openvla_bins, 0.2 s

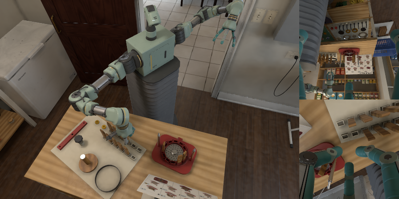R -128 212 1098, 4 57 82, -12 -81 57, 28, tips 0 -22 147, 19 11 146, -19 11 146. L 526 -410 1395, -25 89 38, 97 20 17, 142, tips 0 82 147, 71 -41 147, -71 -41 147. Base. Camera 1279, -4 -58 -81

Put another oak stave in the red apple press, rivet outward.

121 154 162 131 169 186 49 128 128 128 128 128 128 128 128 128 128 128 128 128 128 128 255 128 128 128 128 128 128 128 128 128 128 128 128
